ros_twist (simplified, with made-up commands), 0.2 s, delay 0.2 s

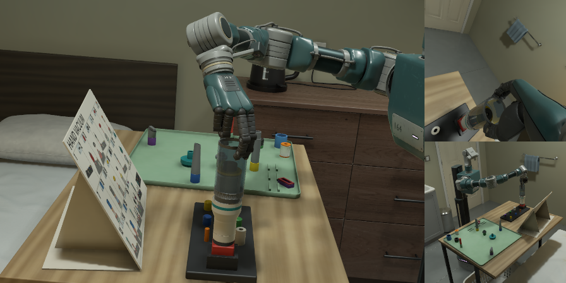R 570 166 264, 0 -1 -100, -23 97 -1, 51, tips 15 13 124, 23 79 125, 6 79 125, -10 43 56, -22 42 51. Base. Camera 880 1192 615, -24 -92 -31, -97 23 7

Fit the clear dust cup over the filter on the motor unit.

twist: {linear: {x: -0.001, y: 0.002, z: -0.006}, angular: {x: 0.00, y: 0.00, z: -0.67}}
gripper: {position: 0.036}
thumb: {thumb_x: 0.000, thumb_y: 0.000, thumb_z: 0.000}
index: {index_x: 0.000, index_y: 0.000, index_z: 0.000}
middle: {middle_x: 0.000, middle_y: 0.000, middle_z: 0.000}
ring: {ring_x: 0.000, ring_y: 0.000, ring_z: 0.000}
little: {little_x: 0.000, little_y: 0.000, little_z: 0.000}
cmd_vel: {linear: {x: 0.000, y: 0.000}, angular: {z: 0.00}}
